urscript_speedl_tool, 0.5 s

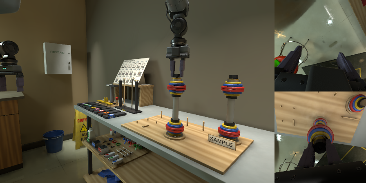R 184 -1 699, 0 100 0, 87 0 -50, 31. L -657 86 781, 0 100 0, 99 0 -16, 94. Base. Camera 309, 0 12 99, 100 -1 0

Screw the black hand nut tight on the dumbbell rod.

speedl(in_tool([0.000, 0.001, 0.001, 0.00, 0.00, 1.96]), a=5) # right
rq_move(255) # right
speedl(in_tool([0.000, 0.000, 0.000, 0.00, 0.00, 0.00]), a=5) # left
rq_move(0) # left
set_base([0.000, 0.000, 0.000])
